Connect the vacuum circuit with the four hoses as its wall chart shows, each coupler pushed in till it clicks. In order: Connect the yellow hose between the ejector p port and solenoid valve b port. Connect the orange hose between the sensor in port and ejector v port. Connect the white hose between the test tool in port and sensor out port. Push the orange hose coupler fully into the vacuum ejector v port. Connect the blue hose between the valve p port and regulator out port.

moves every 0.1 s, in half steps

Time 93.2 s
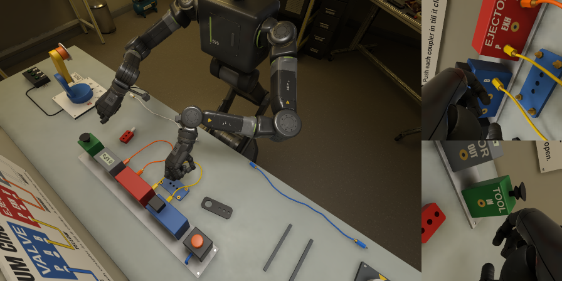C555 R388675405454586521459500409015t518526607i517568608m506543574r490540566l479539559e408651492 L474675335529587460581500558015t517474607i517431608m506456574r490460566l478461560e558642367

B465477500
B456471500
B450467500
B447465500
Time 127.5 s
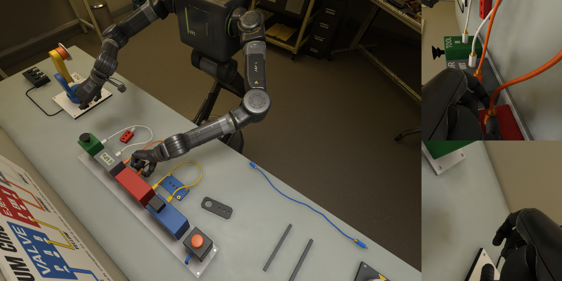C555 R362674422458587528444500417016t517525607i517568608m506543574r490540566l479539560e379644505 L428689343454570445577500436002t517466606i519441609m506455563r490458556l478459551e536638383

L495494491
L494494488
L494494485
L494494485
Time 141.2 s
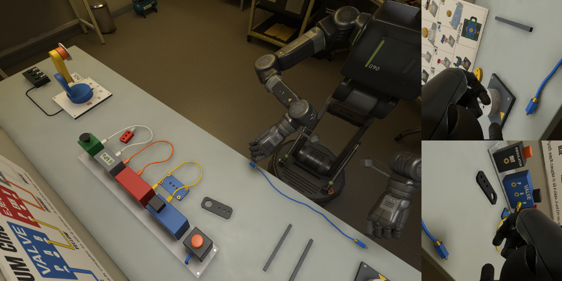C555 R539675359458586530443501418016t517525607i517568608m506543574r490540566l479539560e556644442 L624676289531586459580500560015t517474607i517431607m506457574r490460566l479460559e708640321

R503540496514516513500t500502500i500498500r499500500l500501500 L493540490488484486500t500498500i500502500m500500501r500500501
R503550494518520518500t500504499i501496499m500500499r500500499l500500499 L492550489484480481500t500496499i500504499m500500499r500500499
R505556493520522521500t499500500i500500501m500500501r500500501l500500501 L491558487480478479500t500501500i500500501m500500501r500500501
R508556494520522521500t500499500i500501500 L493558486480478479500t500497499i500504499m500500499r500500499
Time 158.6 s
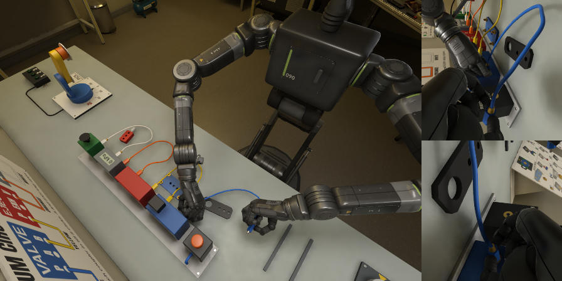C555 R475689302453567443578500437002t518537606i519561608m506545562r490543555l478542551e475633418 L528674290455571445578500437002t518465606i518440608m507455563r490457556l478458551e642619304

Rt503521487
R484492495
hold
R490496498
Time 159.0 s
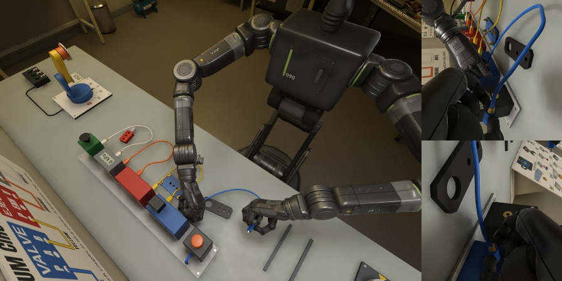C555 R475689302453567443578500437002t519536606i519561608m506545562r490543555l478542551e475633417 L528674290455570445578500437002t518465606i518440608m507455563r490457556l478458551e642619304

R496498505
R501500506
R504502507e498492501
hold
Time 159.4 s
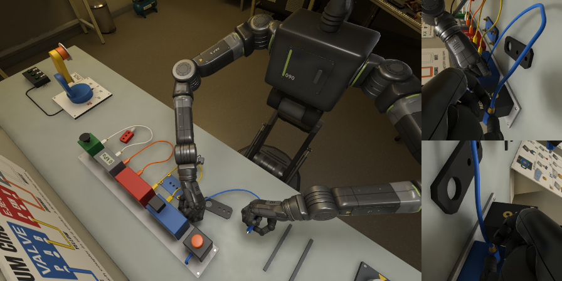C555 R475689302453567442577500437002t518536606i518561608m506545562r490543555l478542551e474633418 L527675290455571445578500437002t518465606i518440608m507455563r490457556l478458551e641619304

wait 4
R502498504500500500500
hold
hold
hold
R502498504t502521487i505477481
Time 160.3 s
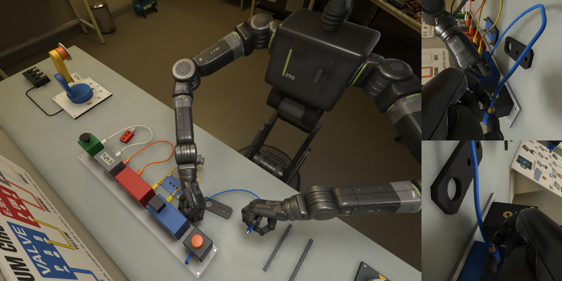C555 R476689302453567442577500436002t518536606i518561609m506545562r490543555l478542551e474632418 L528674290455571445578500437002t518465606i518440608m507455563r490457556l478458551e642619304

hold
hold
hold
Rt501515492i503483488 L499498503
R503500505t501505498i501494497 L497500504
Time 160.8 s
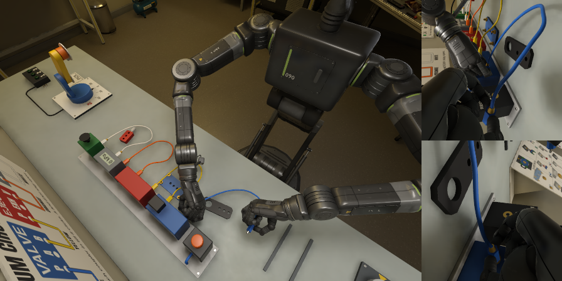C555 R476689302453567442577500436002t518536606i519560608m506545562r490543555l478542551e474632418 L527674290455571445578500437002t518465606i518440608m507455563r490457556l478458551e642619304

Rt500499500i500501500 L496500505
R503500505t500498500 L494500505
Rt500497501i500502500 L496500505
Rt501497502i500503500 L496502505
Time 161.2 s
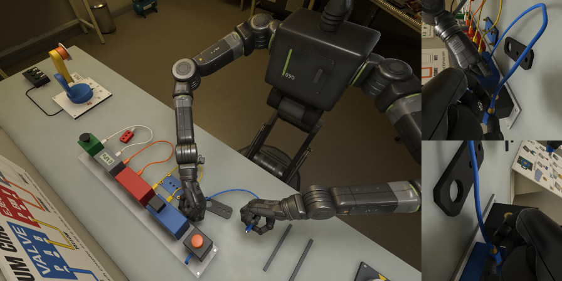C555 R476690302453567443577500437005t518534607i519562609m506545562r490543555l478542551e474632418 L527675290455571445578500437002t518465606i518440608m507455563r490457556l478458551e641620304

R501496502500502500500t500494500i499506499m500499502r500499502l500499501 L496500505
R501492502t499493499i499506499m500499507r500499504l500498504 L496500505
R503474505m500498507r500498507l501497504 L496500505
R505454513t499497500m500499507r500499504l501499505 L496502505
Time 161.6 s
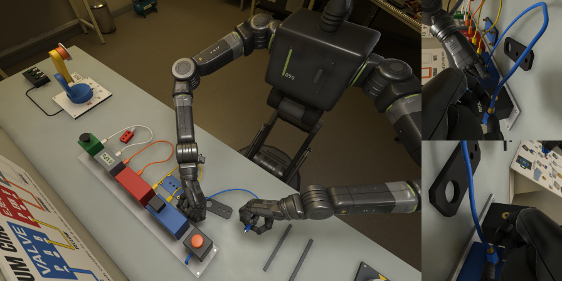C555 R476689303452567443577500436014t517527606i518568608m507544568r490542560l478540554e474632418 L526676291455571445578500437002t518465606i518440608m507455563r490457556l478458551e640620304

R501440540500500500500m500500505 L488504506502502499500
R493442569502498499500t500499500m500501504r500500502l500500503 L479510511
R484454594503498496500i499500500 L451526519503504496500
R478468606504498495500r500500502l500500502 L424542528503504496500
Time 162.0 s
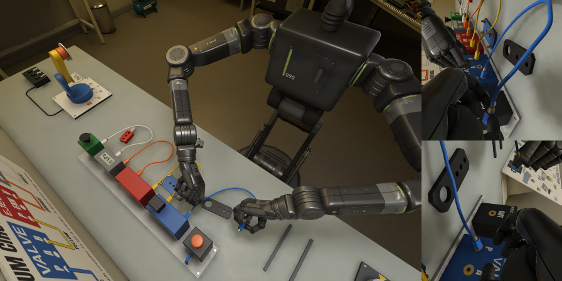C555 R475678316453568443577500436016t517526606i517569608m506544574r490541563l478539558e468626430 L519679293455572447577500436002t518465606i518440608m507455563r490457556l478458551e635621304

R477480611504500495500r500500502 L407552533504506495500
R477480607505500497500 L407552528504506495500t500486492i502513493
R482484591r500499501e485474584 L420538510t501484490i503515491
R488486567504498498500r500499501 L437524492t502482488i504517489
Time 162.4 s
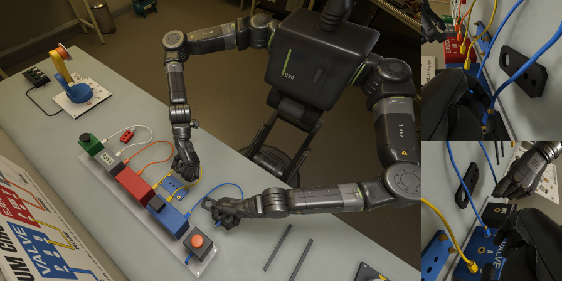C555 R470675334454570445577500436016t517526606i517569608m506544574r490541565l478539559e463622448 L502689297456575450575500433002t517465606i518440609m507455563r490457556l478458551e616627306

R495492539 L457508477t502480487i504519487
L474502475t503478485i504521485
L488500481t503481488i504518488m500500499r500500499
L498498492t502486491i502514491m500500498r500499498l500499499
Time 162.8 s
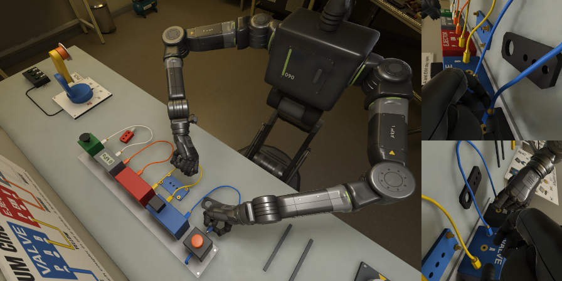C555 R470674337455571445578500437016t517526606i517569608m506544574r490540566l478539559e463620453 L497690292456575450575500433002t517465606i518440609m507455562r490457556l478458551e609630308

Lt502489494i502511494m500500499
Lr499500500l501500500
Li498510494m500500501r500501501
hold
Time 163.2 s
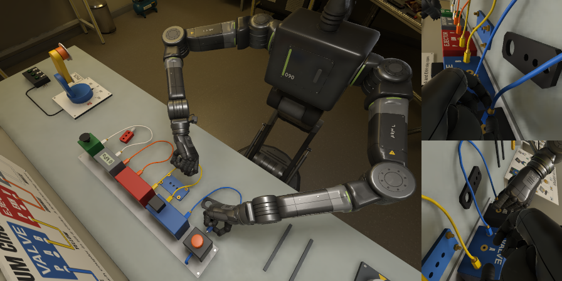C555 R470674338455571445578500437016t517526606i517569608m506544574r490540566l478539559e463620453 L497690293456574450575500433002t516465606i518440608m507455562r490457555l478458550e609630308

hold
R504498498 L504496498
hold
hold
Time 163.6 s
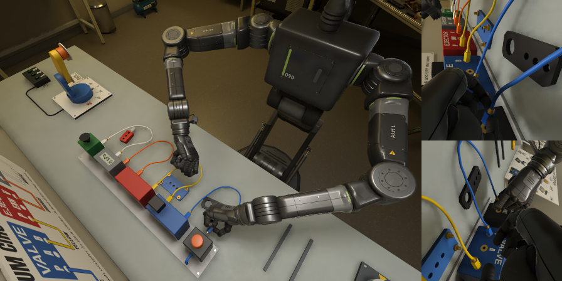C555 R470674337455571445578500437016t517526606i517569608m506544574r490540566l478539559e463620452 L497689292456574450575500433002t517465606i518440608m507455562r490457556l478458550e609630308

L503498501
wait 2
L502498499504496495500
L500500496508494494500
L496498493508496494500
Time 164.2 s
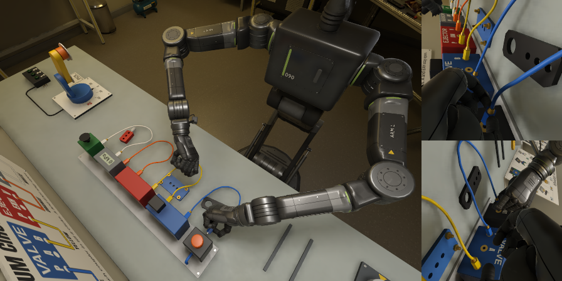C555 R470674337455571445578500437016t517526606i517569608m506544574r490540566l478539559e463621452 L497690292459577452576500435002t517465606i518440608m507455562r490457556l478458550e608629308

L496498493504498498500
L496496493
L496498493
L498498492494500505500e496496500
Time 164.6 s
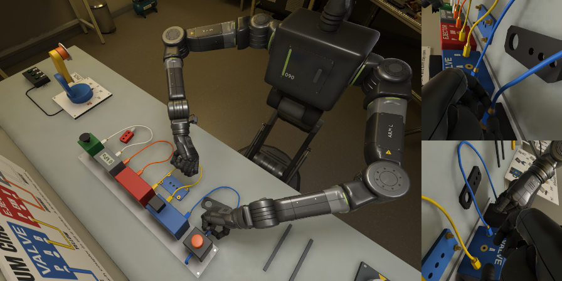C555 R470674337455571445578500437016t517526606i517569608m506544574r490540566l478539559e463621452 L496690290459578452576500436002t517465606i518440608m507455562r490457556l478458550e606630309

L499498494487500509500e504494498
L500496491484500513500t502487493i502511494
L499494489484500513500t502485491i503513492
L501494488489500510500t502483490i503516491
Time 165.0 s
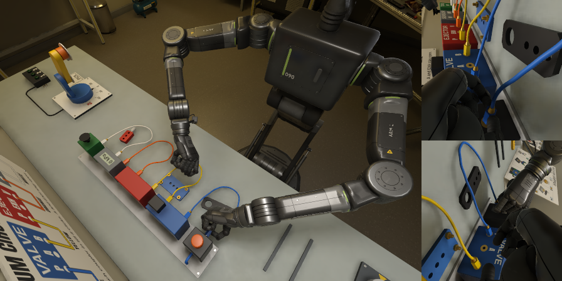C555 R470674337455571445578500437016t517526606i517569608m506544574r490540566l478539559e463620452 L495690289454570445576500435002t519465606i520441608m507455562r490457556l478458550e608630309

L500494487t502481488i503518489
Lt502479486i501519487
Lt503477484i503522485
L500494491t503477485i504522485
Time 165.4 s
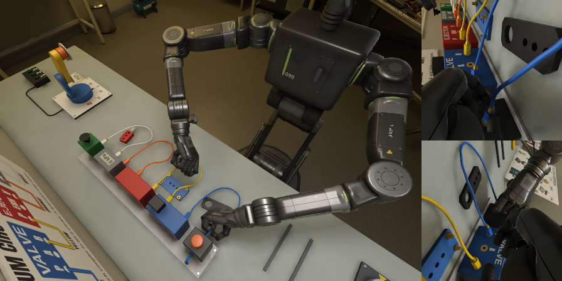C555 R470674337455571445578500437016t517526606i517569608m506544574r490540566l478539559e463620452 L495690289453569445576500435002t518464606i519440608m507455562r490457556l478458550e608630309

hold
hold
L501492488
L501492484
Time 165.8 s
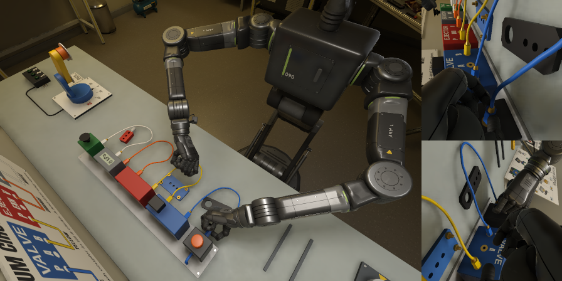C555 R470674337455571445578500437016t517526606i517569608m506544574r490540566l478539559e463620452 L495690289453569445576500435002t519464606i518440608m507455562r490457556l478458550e608630309

L499490480
L500490478
L500492478
L500496478
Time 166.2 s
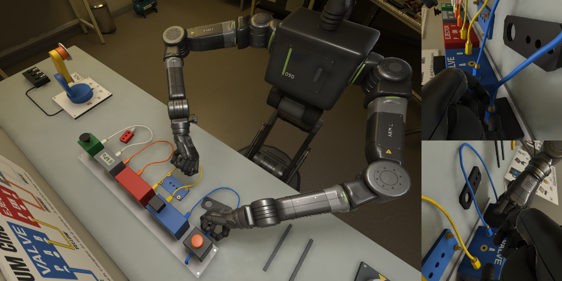C555 R470674338455571445578500437016t517526606i517569608m506544574r490540566l478539559e463620452 L495689288452569445576500434002t521464606i518440608m507455562r490457556l478458550e607631309

L499498476
L497496477
hold
L499494480
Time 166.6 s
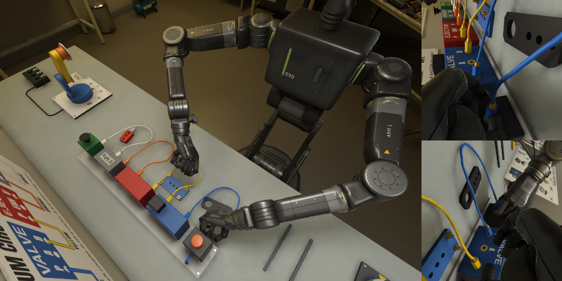C555 R470674338455571445578500437016t517526606i517569608m506544574r490540566l478539559e463620452 L494689287452569445576500434001t521463606i518439609m507455562r490457556l478458550e607632310

L501496481
L502496483t499479485i505523483
hold
hold
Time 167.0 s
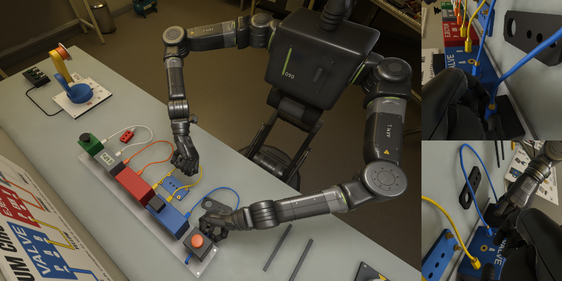C555 R470674338455571445578500437016t517526606i517569608m506544574r490540566l478539559e463620452 L494689287452568445576500434001t521463606i518439609m507455562r490457556l478458550e606632310

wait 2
L501496484
hold
L500496482
L500498482
L499498480
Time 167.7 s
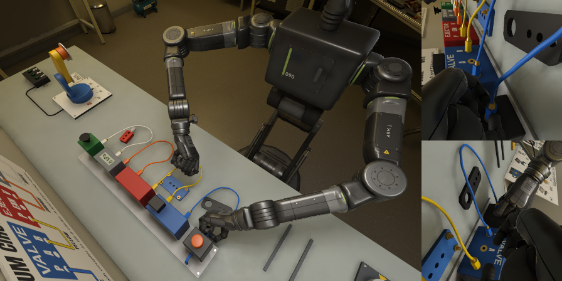C555 R470674338455571445578500437016t517526606i517569608m506544574r490540566l478539559e463620452 L494689287452568445575500434001t521463606i518439609m507455562r490457556l478458550e606632310

L499496480
R501500497
hold
hold
L502498487
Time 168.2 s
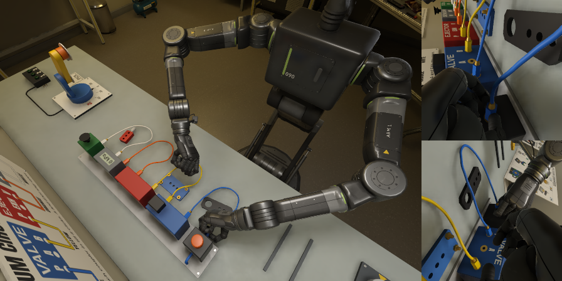C555 R470674338455571445578500437016t517526606i517569608m506544574r490540566l478539559e463620452 L493689287452568444575500434001t521463606i518439609m507455562r490457556l478458550e606632310

L504500495
L507502501
L509504504e504486495
L507504505
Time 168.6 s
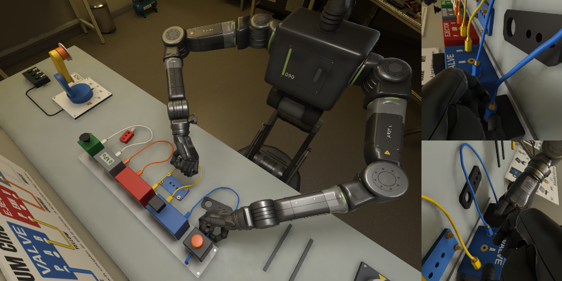C555 R469675337455571445578500437016t517526606i517569608m506544574r490540566l478539559e463621452 L494689287452568444576500435001t520463606i518439609m507455562r490457556l478458550e607631309

L507502505
hold
hold
Lt502479485
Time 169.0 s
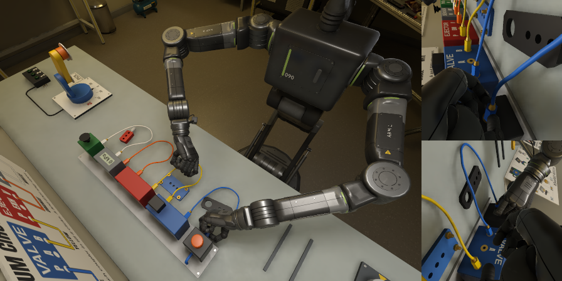C555 R470674337455571445578500437016t517526606i517569608m506544574r490540566l478539559e463621452 L494689287453568444576500435001t519463606i518439609m507455562r490457556l478458550e607630309

L504496503500500500500
hold
hold
hold
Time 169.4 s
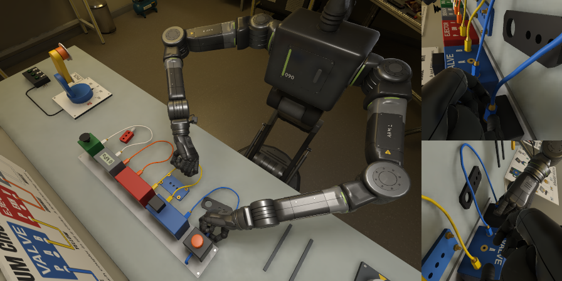C555 R470674337455571445578500437016t517526606i517569608m506544574r490540566l478539559e463621452 L494689287453568444576500435001t519463606i518439609m507455562r490457556l478458550e607630309

R505494506500504500500 L505498504t501486492i503515491
R509492509501506497500 L506500503t500497499i500503499
R513490516501508497500 Lt500501500i500499500
R515488519502510499500 Lt500502500i499498500
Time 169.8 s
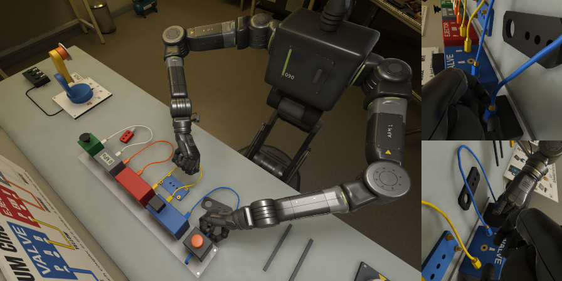C555 R471673339454572447575500434016t517526606i517569608m506544574r490540566l478539559e463621454 L494689287453568444576500435003t519464606i518438610m507455562r490457556l478458550e607630309

R516486521502512499500 Lt500503500i500498500
R517484520504514498500 L504498503t500503501i500498500
R516486521503512496500 Lt499507500i499494499m500501503r500502502l500501502
R516486521501512497500 L503492501t499508501m500501506r500501504l500501503
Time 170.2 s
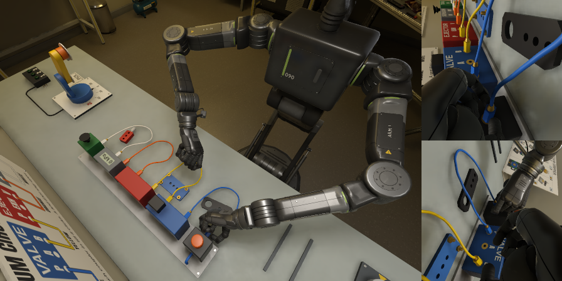C555 R473671343451573452569500428016t517526606i517569608m506544574r490540566l478539559e463621457 L494690287453568444576500435010t518470607i517433609m507455564r490458557l478459551e607630309

R516486521501512497500 L505474504r500503505l501502506
R517484520502512499500 L512456510t499503500i500499499m500500506r500501506l500500504
R516484523504512498500 L535440516502496499500m500500506l500500502
R516486523504514498500 L563436521504490498500m500501505r500500504l500500502
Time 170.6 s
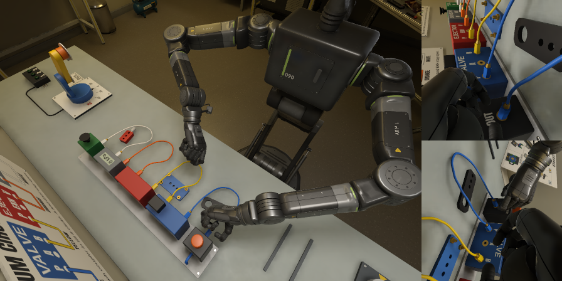C555 R476669348449574458563500423016t517526606i517569608m506544574r490540566l478539559e463622460 L498682289454569444577500436015t517474607i517431608m507456572r490460563l478460556e610625307

R516486521504514498500 L584444524505484497500
R517486520502512499500 L599456525507480496500r500500502
R516484521501512497500 L605464524507478496500m500500501l500500501
R516486521501512497500 L604466523507476496500l500500501
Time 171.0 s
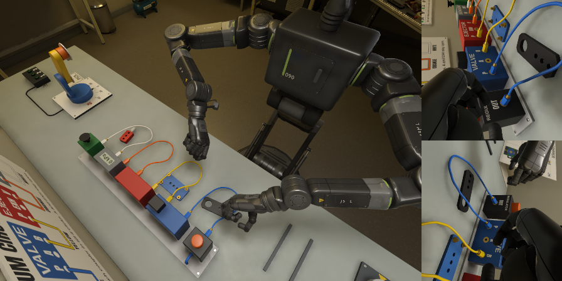C555 R479666352446576463556499417016t517526606i517569608m506544574r490540566l478539559e463622462 L517673294462571441585501447015t517474607i517431608m507457574r490460566l478460558e628622304

R512488519502512499500 L602468523507478496500
R510490515502510499500 L602468523507478496500
R507490510 L605470524506478495500
R506492508502504499500 L601470524506478495500l501501501
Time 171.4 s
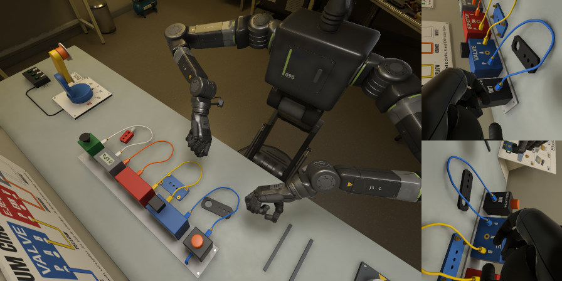C555 R480665354445576466552500414016t517526606i517569608m506544574r490540566l478539559e464623462 L536668298473575439592501460015t517474607i517431608m507457574r490460566l478460559e646622305

L585474521506482495500
R504498503 L565480516505488497500
L536490508504492498500
hold
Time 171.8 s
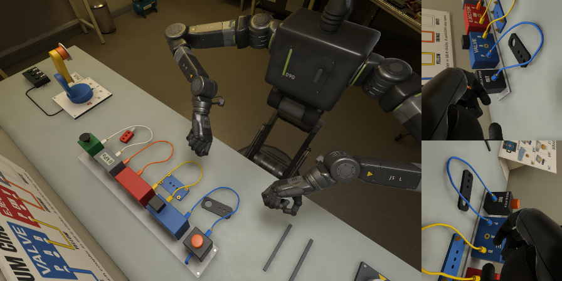C555 R481665355445577467551500414016t517526606i517569608m506544574r490540566l478539559e464622462 L547664300478576439594501467015t517474607i517431608m507457574r490460566l479461559e657620307

hold
hold
hold
hold
L483502498498504501500
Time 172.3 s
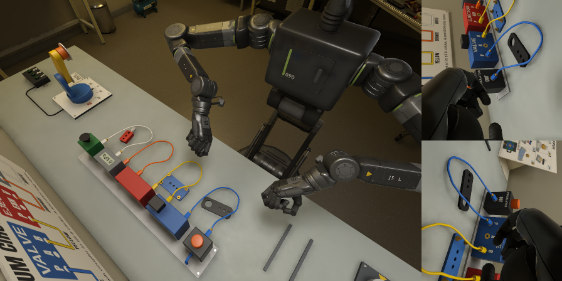C555 R480665355445577467551500414016t517526606i517569608m506544574r490540566l478539559e464622462 L547665300479577439595500467015t517474607i517431608m507457574r490460566l479461559e656620307

L461508495498510501500t500497499i500503499m500500499
L432518490496514502500t500499500i500502500m499500500e438504485
L414522486495518503500t500497499i500503499m500500499
L403524483495520503500t500501500i500500501m500500501
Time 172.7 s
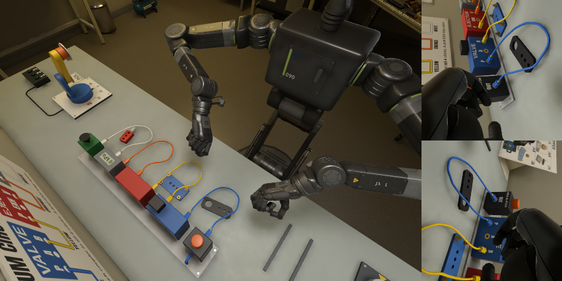C555 R480665355445577467551500414016t517526606i517569608m506544574r490540566l478539559e464622462 L536668298473575440592500460012t517473606i517433607m506457574r490460566l479461559e647621305

L401526484495520503500
L401526484495520503500t500501500i500499500
L401524484493520504500
L401524484494522505500
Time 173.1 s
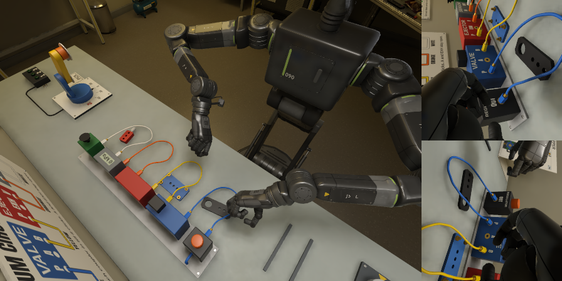C555 R480665355445577467551500414016t517526606i517569608m506544574r490540566l478539559e464622462 L519672295466573441586500450013t517473606i517433608m506457575r490460566l479461559e630622304

L404526485494522505500
L414536482496518505500
L427546481495514503500
L451552483496508502500
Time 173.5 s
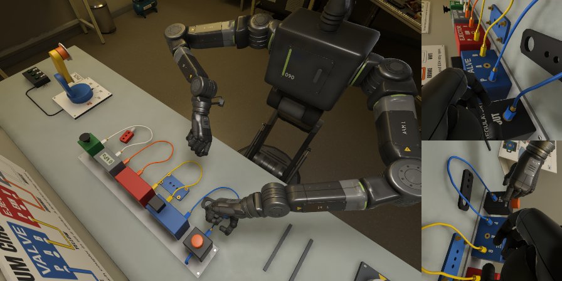C555 R480665355445577467551500414016t517526606i517569608m506544574r490540566l478539559e464622462 L499680291456570444579500438013t517473606i517433607m506457575r490460566l479461559e612622306

L476550488
L493540490
L499530494e486516507
L501514497e493506504
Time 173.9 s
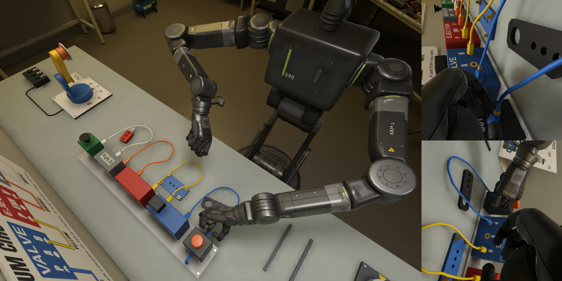C555 R480665355445577467551500414016t517526606i517569608m506544574r490540566l478539559e464622462 L495688289455570444578499437013t517473606i517433607m506457575r490460566l479461559e607626308

Le496502502
hold
hold
R503498501
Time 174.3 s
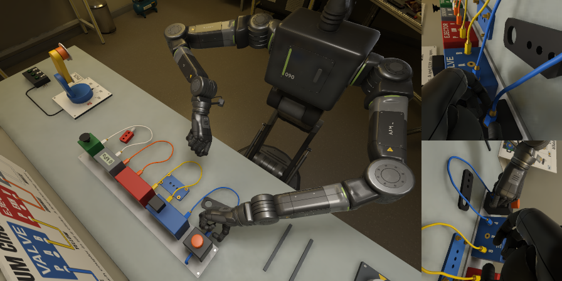C555 R480665355445577467551500414016t517526606i517569608m506544574r490540566l478539559e464622462 L495689289455570444578499437013t517473606i517433607m506457575r490460566l479461559e606627308

L502500499t500495500i500505500
L501500497
hold
Li500505500
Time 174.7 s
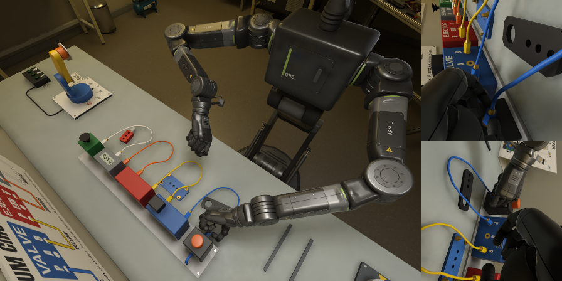C555 R480665355445577467551500414016t517526606i517569608m506544574r490540566l478539559e464622462 L495690289455570444578499437006t517468606i518437608m506457575r490460566l479461559e606627308

hold
L503498501t500499500i500505500
Lt500497500i500503500
Li500499500
Lt501498499i501504498m500500499
Lt502489494i503513493m500500497r500500498l500500498
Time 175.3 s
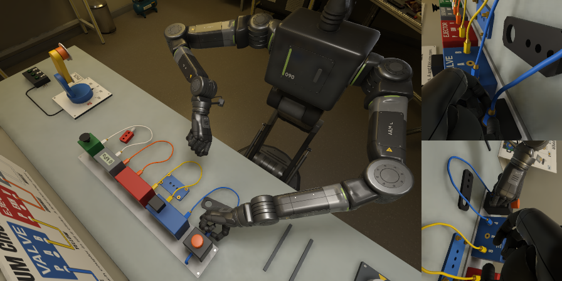C555 R480665355445577467551500414016t517526606i517569608m506544574r490540566l478539559e464622462 L495690289455570444578499437003t517466606i518440608m506457575r490460566l479461559e606627308

Lt503481488i505520486r500500497
Lt503479486i504522484m500500497l501500497
L503498501t503478486i503523484m500500497r500500497
L501496497t504477486m500500497r500500497l501499497
